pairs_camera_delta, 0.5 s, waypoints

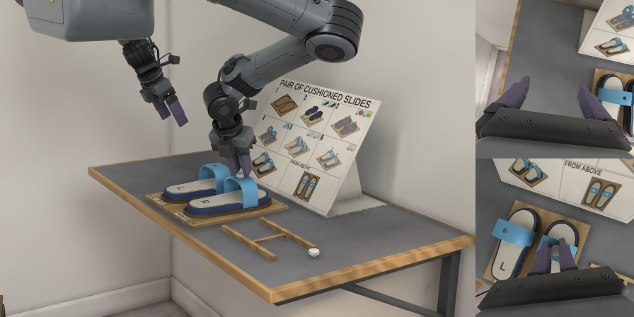R 9 24 1654, 22 72 66, 88 13 -45, 19. L -178 -114 1913, 39 79 48, 53 23 -82, 94. Base. Camera 1361, 1 -96 -26

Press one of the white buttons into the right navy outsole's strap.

R: position x=+0 y=+13 z=+3 grip=-19 | L: position x=+0 y=+0 z=+0 | base forward=+0 left=+0 turn_left=+0.0
